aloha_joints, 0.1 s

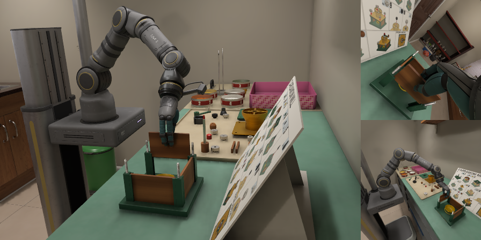R joints 3 36 -34 90 -27 42 80, 459 -334 922, -2 -9 -100, -1 -100 9, 0, tips 13 34 104, 20 46 105, 6 46 105. Torso joints 508. Base. Camera 707 -1046 1203, -28 92 -29, 96 27 -6
[0.044, 0.625, -0.600, 1.579, -0.476, 0.733, 1.399, 0.00, 0.013, 0.034, 0.104, 0.020, 0.046, 0.105, 0.006, 0.046, 0.105, 0.508, 0.000, 0.000, 0.000]

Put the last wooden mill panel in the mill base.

[0.030, 0.669, -0.612, 1.606, -0.487, 0.681, 1.447, 0.01, 0.019, 0.073, 0.078, 0.016, 0.026, 0.094, 0.003, 0.024, 0.091, 0.508, 0.000, 0.000, 0.000]
